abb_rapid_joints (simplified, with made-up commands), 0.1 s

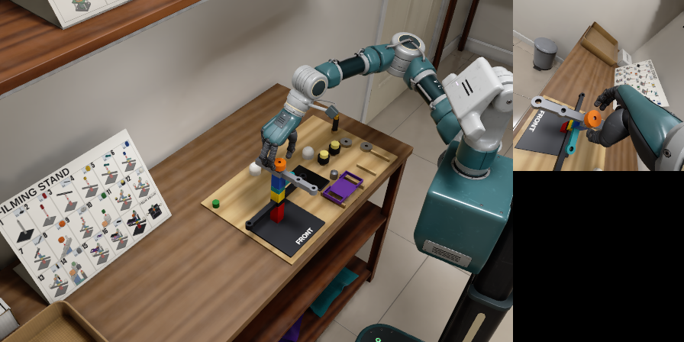R joints 106 40 -95 105 107 -55 -7, 504 11 255, 1 -1 -100, 34 94 0, 48, tips 15 15 124, 24 78 125, 6 78 125, -10 40 66, -22 39 60. Torso joints 660. Base. Camera 53 933 1179, 36 -63 -69, -87 -50 1
MoveAbsJ [106.5,40.0,-95.2,104.7,106.9,-55.4,-6.8], v10, fine, tool0;
g_MoveTo 47.7;
Set_thumb [15.3,15.3,124.3];
Set_index [23.8,78.1,125.4];
Set_middle [6.4,77.8,125.3];
Set_ring [-9.8,40.2,66.0];
Set_little [-21.6,38.8,59.6];
Set_torso [659.6];
Set_base [0.0,0.0,0.0];

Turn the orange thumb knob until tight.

MoveAbsJ [96.7,36.3,-84.1,94.4,117.9,-69.4,-38.5], v500, fine, tool0;
g_MoveTo 48.1;
Set_index [23.8,78.1,125.3];
Set_middle [6.4,77.7,125.3];
Set_ring [-9.9,40.2,65.9];
Set_little [-21.4,38.8,59.7];
Set_torso [660.9];
Set_base [-0.1,0.0,0.0];
